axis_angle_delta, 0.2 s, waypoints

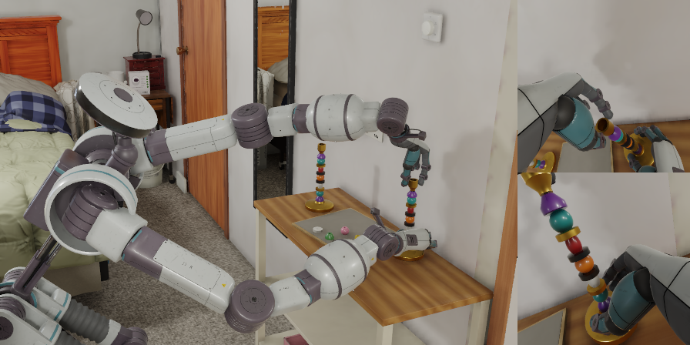R 1048 6 859, 19 81 -56, 98 -15 12, 59, tips 22 18 153, 30 98 155, 6 98 154. L 1039 6 1074, 0 0 -100, -74 -67 0, 9, tips 6 -38 154, 37 -78 155, 9 -55 87. Base. Camera 370 -1829 1787, 10 93 -34, 99 -10 0

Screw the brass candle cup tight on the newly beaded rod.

right position: 0.1 0.0 -0.6; rotation: -0.97 -0.04 -0.25 0.8; gripper: 6.0; thumb: -0.3 0.0 0.0; index: 0.0 0.0 0.0; middle: 0.0 0.1 0.0
left position: 0.2 0.0 -0.1; rotation: -0.88 0.06 -0.47 0.7; gripper: 0.4; thumb: 1.6 -0.5 -0.1; index: -1.3 0.6 -0.1; middle: 0.0 0.0 0.0
base: 0.0 0.0 0.0
